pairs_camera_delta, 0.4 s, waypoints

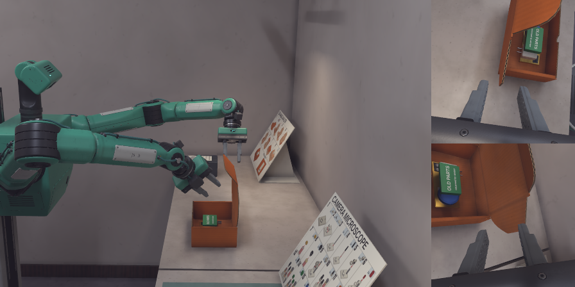R -15 138 1523, 57 49 66, 75 -64 -17, 40. L 64 60 1873, -1 95 -32, -100 -2 -4, 40. Base. Camera 757, 2 -97 -26

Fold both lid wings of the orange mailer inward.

R: position x=+51 y=+12 z=-9 rotation rx=+0.8 ry=-8.1 rz=+23.7 | L: position x=+0 y=+0 z=+0 rotation rx=-0.1 ry=+0.0 rz=+0.0 | base forward=+0 left=+0 turn_left=+0.0
